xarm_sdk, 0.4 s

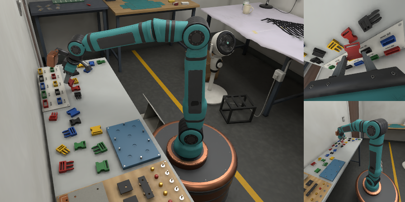R 459 -565 928, 19 -38 -91, 78 62 -10, 46. Base. Camera 1007 482 1632, -61 -51 -60, -66 75 4
arm.set_servo_cartesian([458.9, -565.4, 928.3, -173.9, 24.4, 131.4])
arm.set_gripper_position(355)
base.move(0.0, 0.0, 0.0)

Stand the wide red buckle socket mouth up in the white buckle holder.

arm.set_servo_cartesian([576.3, -537.5, 928.8, -171.3, 46.8, 155.5])
arm.set_gripper_position(279)
base.move(0.1, 0.0, 0.0)
